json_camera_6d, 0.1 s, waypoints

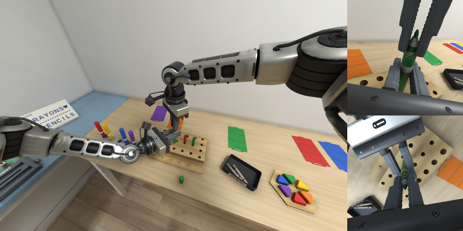R 4 39 473, 0 76 64, -48 -56 67, 11. L 12 73 509, 79 -28 55, 61 51 -61, 17. Base. Head 5 40. Camera 515, 0 -76 -65
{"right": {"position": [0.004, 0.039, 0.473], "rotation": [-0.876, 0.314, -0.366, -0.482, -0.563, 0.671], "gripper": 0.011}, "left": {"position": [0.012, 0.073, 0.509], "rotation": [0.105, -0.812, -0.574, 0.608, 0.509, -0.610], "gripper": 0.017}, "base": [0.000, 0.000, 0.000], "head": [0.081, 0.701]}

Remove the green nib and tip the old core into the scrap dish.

{"right": {"position": [0.003, 0.009, 0.447], "rotation": [-0.876, 0.312, -0.367, -0.481, -0.562, 0.673], "gripper": 0.000}, "left": {"position": [0.012, 0.075, 0.510], "rotation": [0.109, -0.814, -0.570, 0.608, 0.508, -0.610], "gripper": 0.000}, "base": [0.000, 0.000, 0.001], "head": [0.082, 0.694]}
